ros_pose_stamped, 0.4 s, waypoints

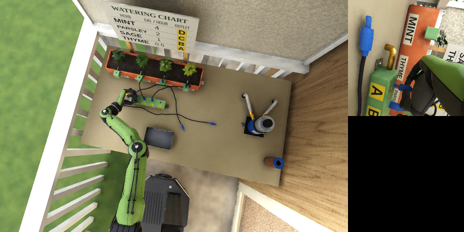R 177 -799 66, -85 -30 -42, 33 -94 0, 2, tips 16 34 107, 19 56 108, 6 45 63, -10 43 56. Base. Camera -88 -515 1234, 3 -16 -99, -99 -11 -1
pose: {position: {x: 0.1771, y: -0.7987, z: 0.0661}, orientation: {x: 0.831, y: 0.141, z: -0.530, w: 0.092}}
gripper: {position: 0.0019}
thumb: {thumb_x: 0.0164, thumb_y: 0.0338, thumb_z: 0.1067}
index: {index_x: 0.0191, index_y: 0.0564, index_z: 0.1084}
middle: {middle_x: 0.0064, middle_y: 0.0452, middle_z: 0.0625}
ring: {ring_x: -0.0099, ring_y: 0.0429, ring_z: 0.0559}
base: {forward: 0.0000, left: 0.0000, turn_left: 0.000}

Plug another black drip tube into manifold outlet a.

pose: {position: {x: 0.1753, y: -0.7949, z: 0.0588}, orientation: {x: 0.831, y: 0.141, z: -0.530, w: 0.092}}
gripper: {position: 0.0000}
thumb: {thumb_x: 0.0174, thumb_y: 0.0449, thumb_z: 0.1011}
index: {index_x: 0.0211, index_y: 0.0445, index_z: 0.1019}
ring: {ring_x: -0.0099, ring_y: 0.0429, ring_z: 0.0560}
base: {forward: 0.0001, left: 0.0000, turn_left: 0.000}
